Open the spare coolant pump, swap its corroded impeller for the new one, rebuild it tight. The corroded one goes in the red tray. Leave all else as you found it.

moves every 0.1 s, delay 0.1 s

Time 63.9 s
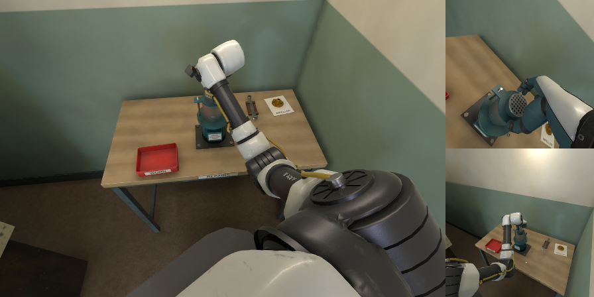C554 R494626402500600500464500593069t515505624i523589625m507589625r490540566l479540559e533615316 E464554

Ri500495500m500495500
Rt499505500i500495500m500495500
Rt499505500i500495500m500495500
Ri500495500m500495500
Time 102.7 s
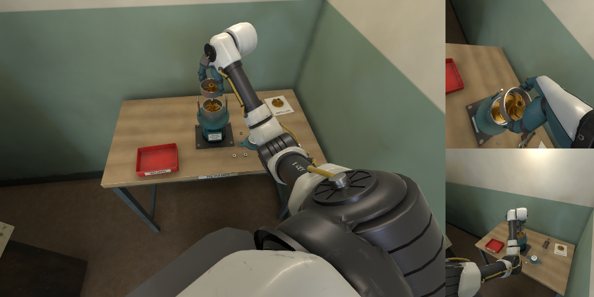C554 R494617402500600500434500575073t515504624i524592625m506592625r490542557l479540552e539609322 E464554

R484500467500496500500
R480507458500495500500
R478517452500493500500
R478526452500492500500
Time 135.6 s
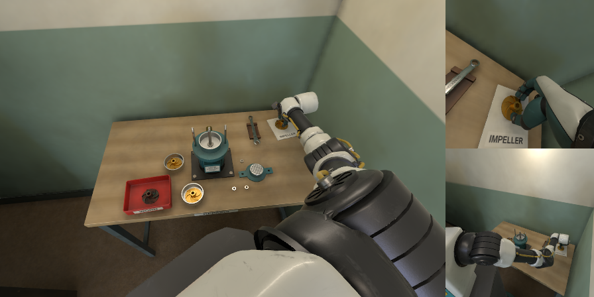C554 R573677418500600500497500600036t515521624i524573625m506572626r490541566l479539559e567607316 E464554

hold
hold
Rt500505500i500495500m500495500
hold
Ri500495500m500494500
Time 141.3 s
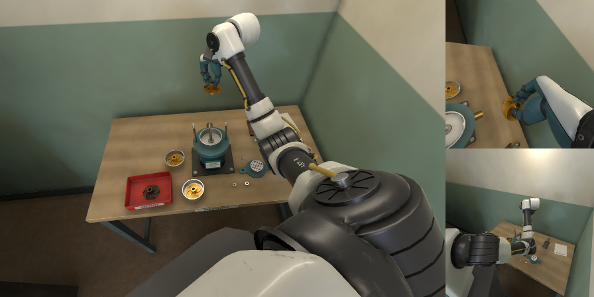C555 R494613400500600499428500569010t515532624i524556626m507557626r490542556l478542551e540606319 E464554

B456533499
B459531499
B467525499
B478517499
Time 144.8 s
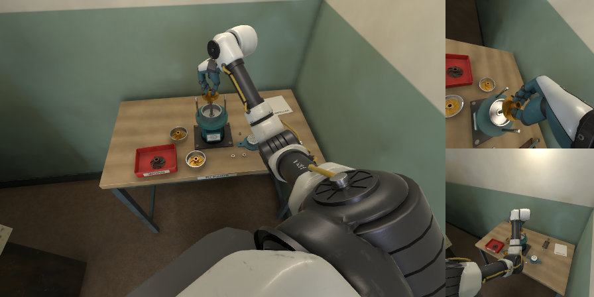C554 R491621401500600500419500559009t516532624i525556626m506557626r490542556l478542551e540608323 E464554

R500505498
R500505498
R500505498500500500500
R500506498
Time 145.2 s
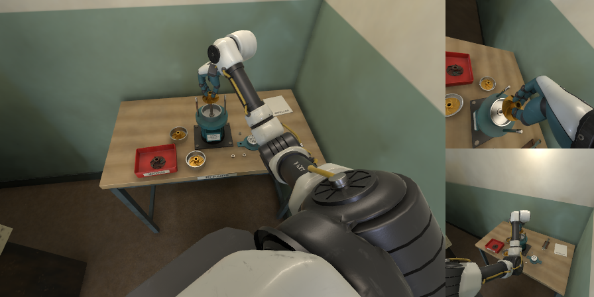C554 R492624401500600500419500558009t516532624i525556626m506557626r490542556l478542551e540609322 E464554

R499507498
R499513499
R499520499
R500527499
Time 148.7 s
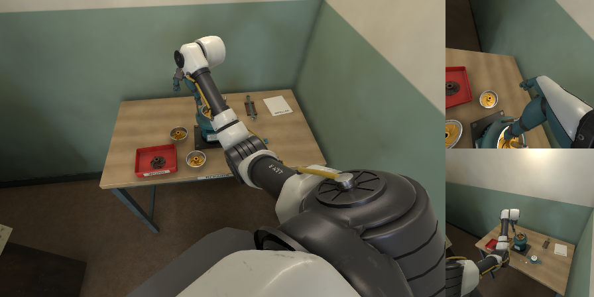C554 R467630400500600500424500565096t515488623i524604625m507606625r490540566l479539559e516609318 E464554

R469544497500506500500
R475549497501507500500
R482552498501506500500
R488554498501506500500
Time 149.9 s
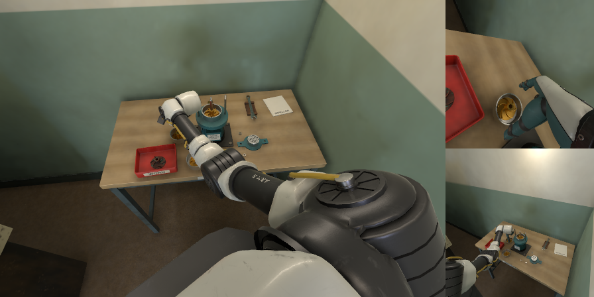C554 R455669400500600500433500574096t515488623i524604625m507606625r490540566l479539559e505611311 E464554

R500498499
hold
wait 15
R500499498500497500500
R500501497500494500500
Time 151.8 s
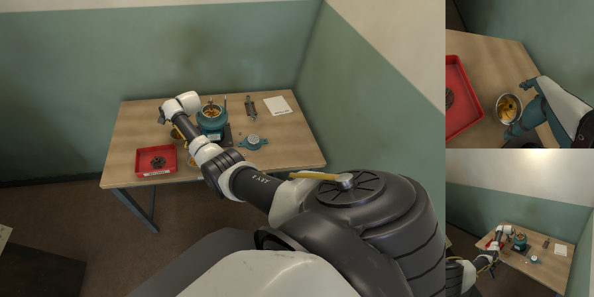C554 R455669400500600500432500574096t515488623i524604625m507606625r490540566l479539559e506611311 E464554

R500508497500494500500
R500516498500495500500
R500519498
R500517499
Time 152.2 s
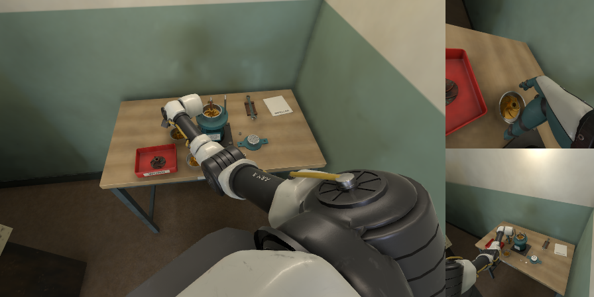C554 R455674399500600500427500569096t515488623i524604625m507606625r490540566l479539559e505609313 E464554

R500513498
R500509498
hold
hold
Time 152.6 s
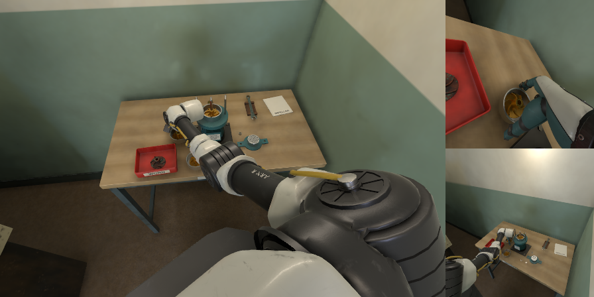C554 R455679399500600500427500569096t515488623i524604625m507606625r490540566l479539559e504607314 E464554

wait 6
Rt500502501i500499500m500499500
Rt500509501i500495500m500495500
Rt500504501i500496500
Rt500506501i500503499m500495500
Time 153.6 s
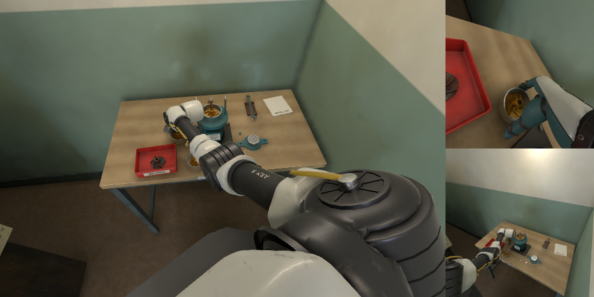C554 R455679399500600500427500569093t515492624i523598627m507603625r490540566l479539559e504607314 E464554

Rt500499500i500507498m500495500
Rm500495500
Rt500498500m500495500
Rm500495500
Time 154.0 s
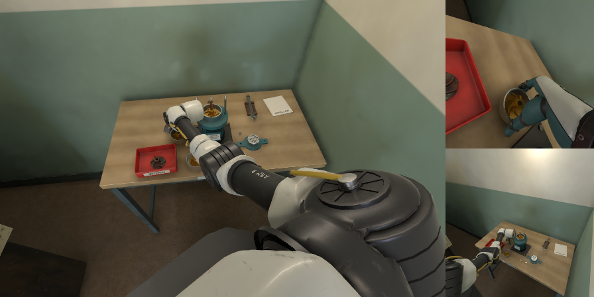C554 R455679399500600500427500569092t515493625i523603625m507597625r490540566l479539559e504607314 E464554

Rm500495500
Rm500495500
Rm500495500
Rm500495500
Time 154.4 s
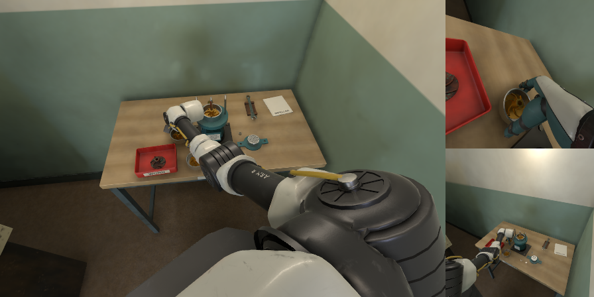C554 R455679399500600500427500569091t515491624i523603625m507591625r490540566l479539559e504607314 E464554

Rt500506502i500498501m500498500
Rt500515503i500494502m500495500r500500497l500501498
Rt501523503i500490503m500492499l501500497
Ri500491502m500490499r500500497l501501497
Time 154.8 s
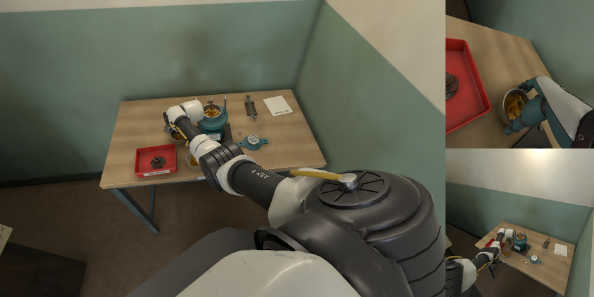C554 R455679399500600500427500569080t515499626i523598627m506590625r490540564l479539558e504607314 E464554

R499499499t500516501m500487498r500500497l501501498
Rt499514501m500486498r500500497l501500498
Rr500500497l500500498
R501496498t499516502m500489499r500500497l500500498
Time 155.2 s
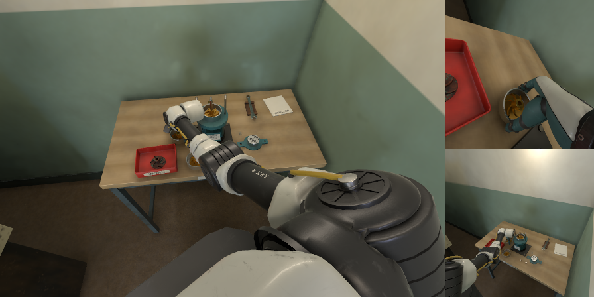C554 R455679399500600500427500569077t515499626i523595627m506588625r490540560l479540555e504607314 E464554

R501492498l500500498
R501485498r500501497l500501498
R500479499
R500469498
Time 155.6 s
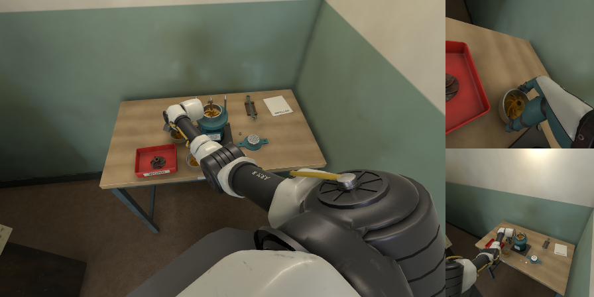C554 R455675399500600500427500569077t515500626i524594628m506589626r490541557l478541552e506609313 E464554

R501460496i500499500m500487498r500501499l500501499
R503448494
R506443490
R509439485500501500500i499499500r499501499
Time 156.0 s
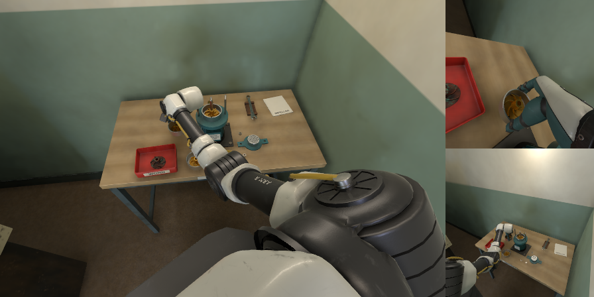C554 R456658397500600500428500569077t515500626i524594628m506589626r490542556l478542551e509613310 E464554

R512441481
R516443478
R520445475
R525449475
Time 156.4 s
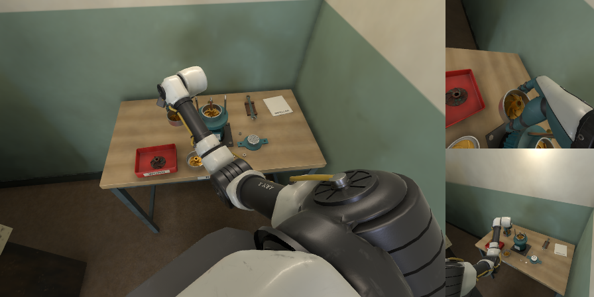C554 R462637390500600501428499570077t515500626i523594628m506589626r490542556l478542551e512617307 E464554

R531452476500501500500
R538458485
R544464497
R546473515
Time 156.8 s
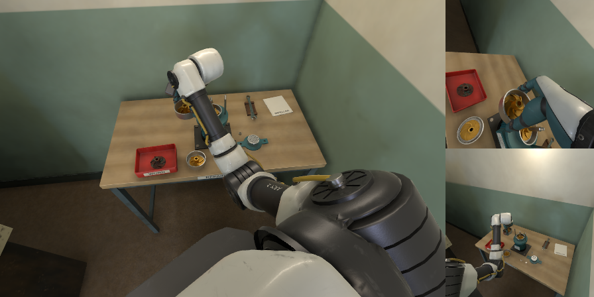C554 R476621384500600501429499570077t515500626i523594628m506589626r490542556l478542551e523618310 E464554

R543482530
R535489537499501500500
R526493536
R516498526
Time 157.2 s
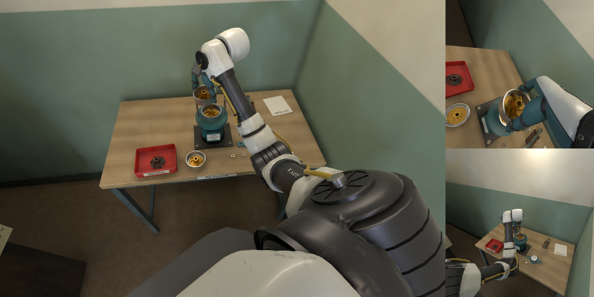C554 R490617397500600500429500571077t515500626i523594628m506589626r490542556l478542551e537611320 E464554

R508503515
R503504505
hold
hold
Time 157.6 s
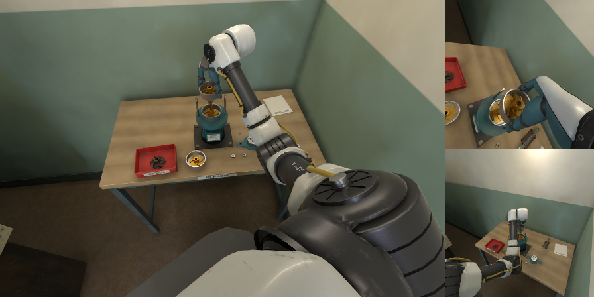C554 R492619401500600500430500571077t515500626i523594628m506589626r490542556l478542551e539609322 E464554

hold
hold
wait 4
R500500499500502500500
R500502500500504500500
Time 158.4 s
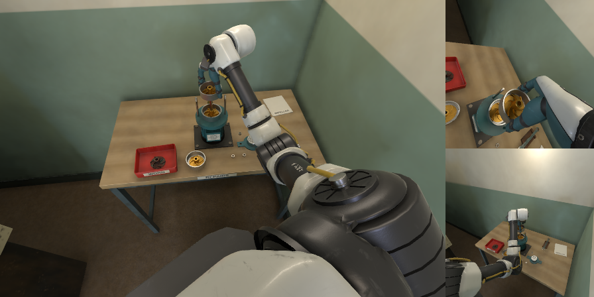C554 R492619401500600500430500571077t515500626i523594628m506589626r490542556l478542551e539609322 E464554

R500503500500505500500
R500503500500505500500t500515501m500488498r500501500
R500504499500505500500
R500505499
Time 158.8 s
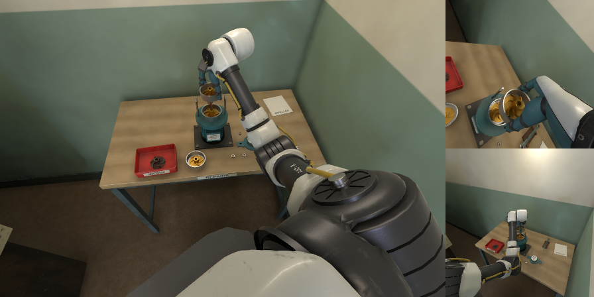C554 R492621402500600500435500576076t515500626i523594628m506589626r490543556l478542551e538610321 E464554

R500506499
R500507498
R499508498
R499508498
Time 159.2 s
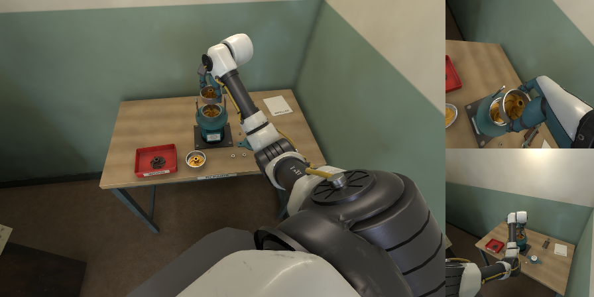C554 R492625402500600500436500577076t515500626i523593628m506589626r490543556l478542551e538612319 E464554

R499509499
R500511498
R499516498
R499521498
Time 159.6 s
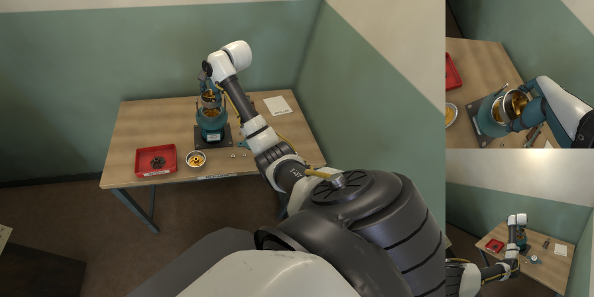C554 R492630402500600500436500577076t515500626i523593628m506589626r490543556l478542551e538613318 E464554

R498522499
R499519499
R499513499
R499507498
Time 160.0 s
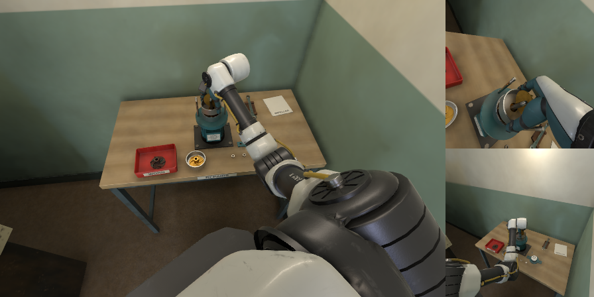C554 R492639402500600499436500577076t515500626i523593628m506588625r490543556l478542551e538616315 E464554

hold
R500501499t498517501i500499500m500488499
hold
R500501499500500499500
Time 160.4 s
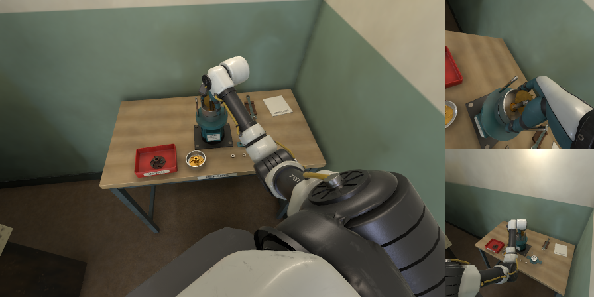C554 R492639402499600500436499577076t515499626i523593628m506588626r490543556l478542551e538616315 E464554

hold
hold
hold
hold
hold
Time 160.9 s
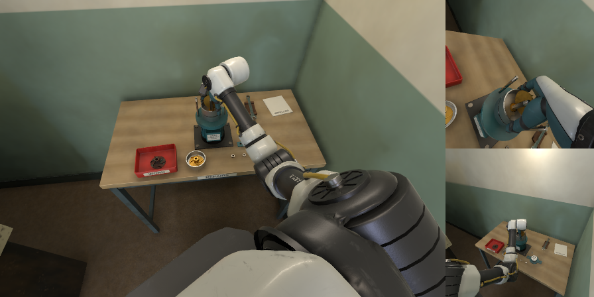C554 R492639402499600501436499577076t515499626i523593628m506588626r490543556l478542551e538616315 E464554

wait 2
R500498499
R499495499
R499493499501500499500
R499490498503500499500
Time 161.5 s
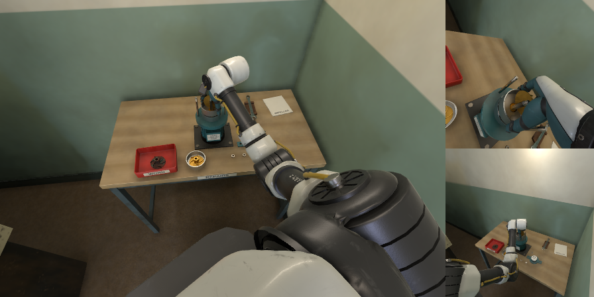C554 R492639402500600501436499577076t514499626i523592628m506588626r490543556l478542551e538616315 E464554

R499487497505500499500
R499484497506500500500
R500485496507500500500
R500485496508500499500
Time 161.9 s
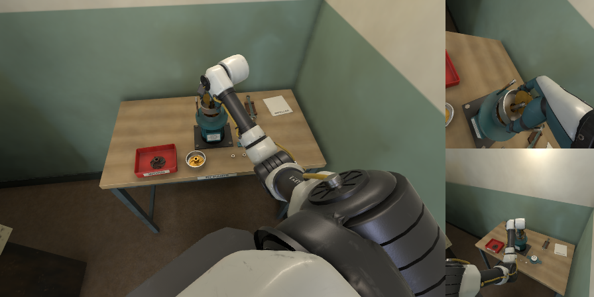C554 R491634402500600508436494576076t514499626i523592628m506588626r490543556l478542551e539617313 E464554

R500485496508500499500
R499486496509500499500
R499487496509500499500
R499489495510500499500
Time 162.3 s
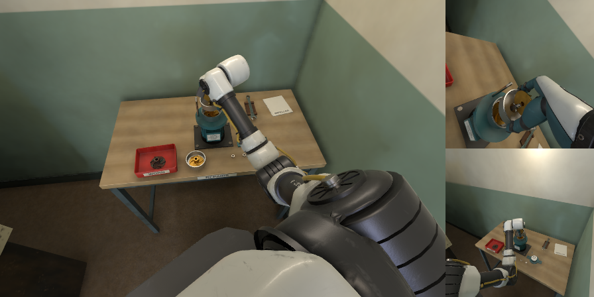C554 R492630401502598519436486575076t514499626i523592628m506588626r490543556l478542551e539619310 E464554

R499489495511500499500
R500492494512500499500t501517501i499500500
R499492495512500499500
R499494495512500499500
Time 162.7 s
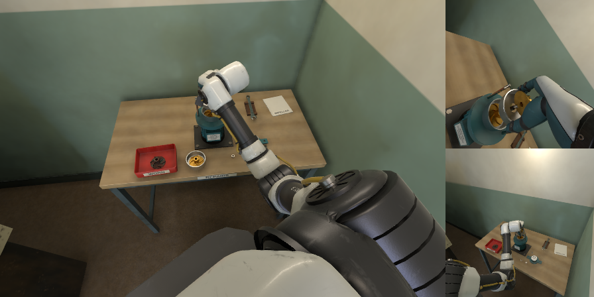C554 R492627401503594534435476572076t515500626i523593628m506588626r490543556l478542551e540623305 E464554

R499494495512500499500
R500495495511500499500
R500494496509500499500
R500494497506500499500
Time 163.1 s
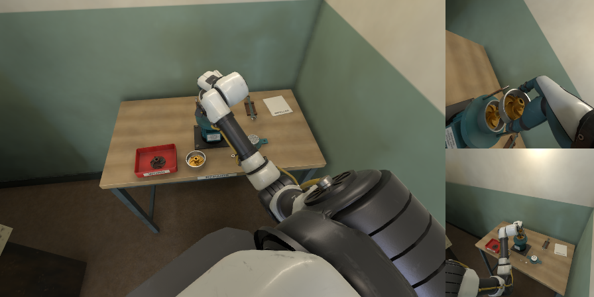C554 R491625400504588547435466568076t516500626i523593628m506588626r490543556l478542551e541626300 E464554

R499493498504500500500t498516501i500499500
R499492498
R499491499
R500490499
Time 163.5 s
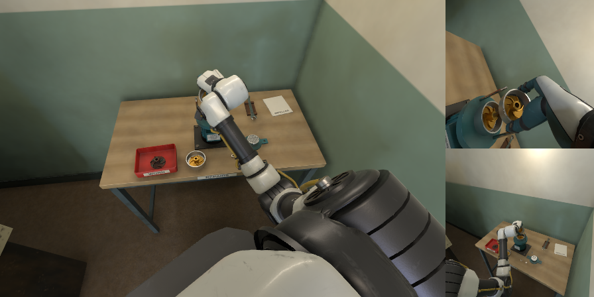C554 R491623400504586550435464567076t515500626i523593628m506588626r490543556l478542551e541626299 E464554

R500490499
R500491498
R499493498
hold
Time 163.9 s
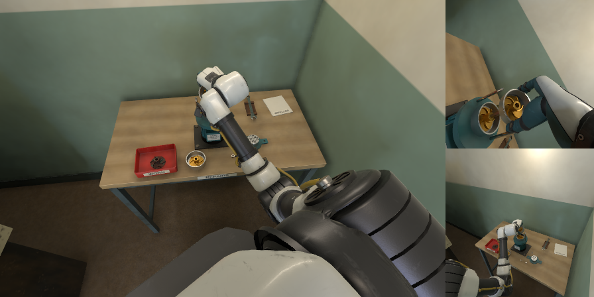C554 R491621400504586550435464567076t515500626i523593628m506588626r490543556l478542551e541626300 E464554

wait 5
R500498498
hold
hold
Rt498517501m501487498
hold
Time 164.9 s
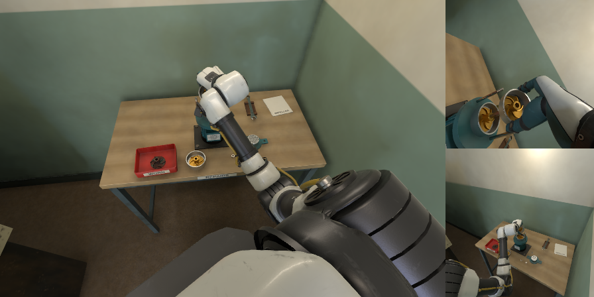C554 R491621400504587550435464567076t515500626i523593628m506588626r490543556l478542551e541626300 E464554

hold
R500496499495500500500
R500494500490500500500
R500492502484500501500
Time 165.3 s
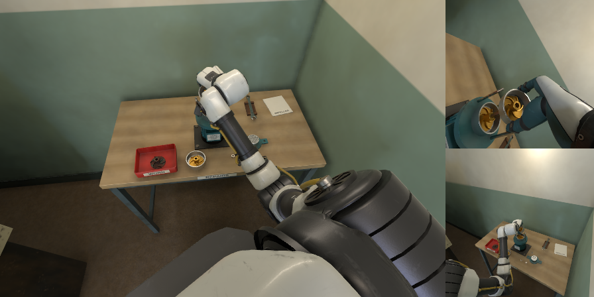C554 R491621400504589545435468569076t514500626i523593628m507588626r490543556l478542551e540624303 E464554

R500493504481500502500
R500493505480500502500
R500493504480500502500
R500494503482500501500
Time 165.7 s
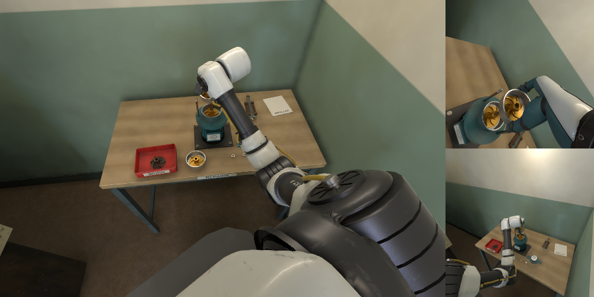C554 R491620401501598520436485575076t514500626i523593628m507588626r490543556l478542551e538617314 E464554

R501494503484500501500
R500496502487500501500
R500496501491500501500
R500496500495500501500t501517501
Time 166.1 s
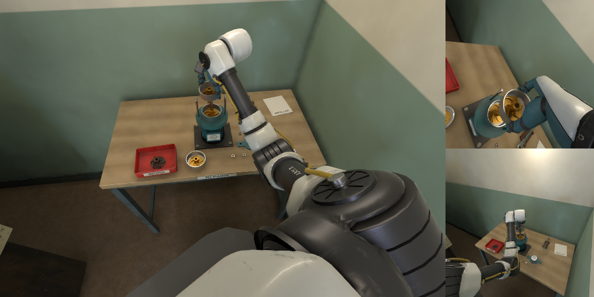C554 R492619401500600502436499577076t514500625i523593628m507588626r490543556l478542551e536611320 E464554

hold
hold
hold
hold
R500498499501506502500
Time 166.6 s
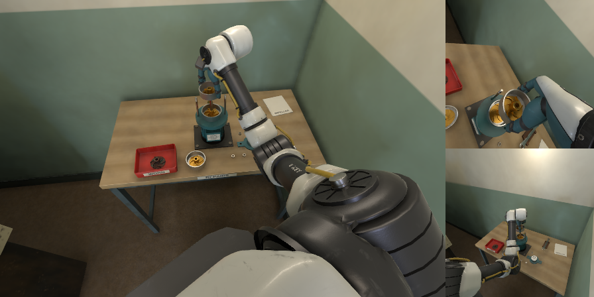C554 R492619402500600500436500577076t515500626i523593628m507588626r490543556l478542551e536610321 E464554

R501499500501511504500
R502499500501515505500
R502499500501514505500
R501500499501510503500
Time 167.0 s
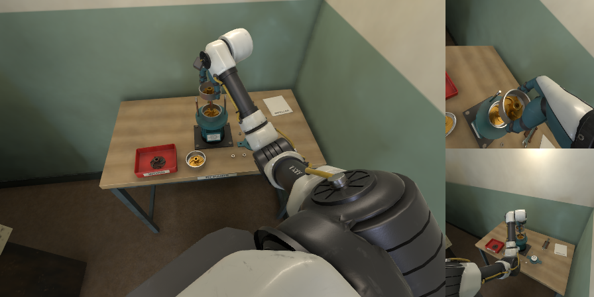C554 R492619402495600501448496585076t515500626i523593628m507588626r490543556l478542551e537612319 E464554

R500502499
R500502499
R500503499
R500502498
